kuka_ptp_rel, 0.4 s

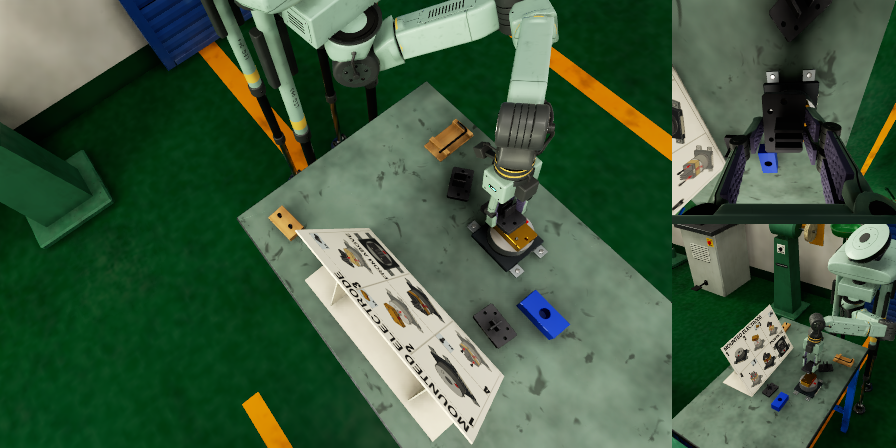R joints -51 109 71 104 76 95 130, 719 -46 126, 19 -3 -98, 13 99 0, 49. Torso joints 591. Base. Camera 808 -444 949, -34 15 -93, 65 75 -12

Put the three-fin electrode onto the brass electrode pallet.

PTP_REL {A1 7.72, A2 0.38, A3 4.99, A4 -16.31, A5 -4.04, A6 7.52, A7 6.04}
GRIP(37.8)
